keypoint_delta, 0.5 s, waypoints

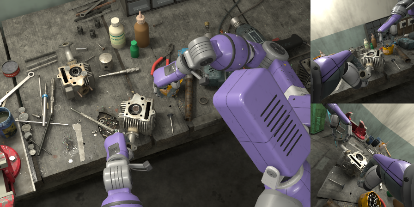R -24 1363 950, -6 100 4, -99 -5 -10, 3, tips 15 33 123, 16 59 125, 7 44 69, -10 37 62. L -140 1383 772, 19 90 40, 38 31 -87, 25, tips 15 -24 124, 21 -65 126, 4 -64 126, -12 -60 122. Camera 1464, -3 83 56, 100 4 0

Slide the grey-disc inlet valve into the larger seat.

R513563531519487411497485408t499492501i499509500m499499505r500503503 L500500500494495513506504487t504486497i500507498m500502499r500501500
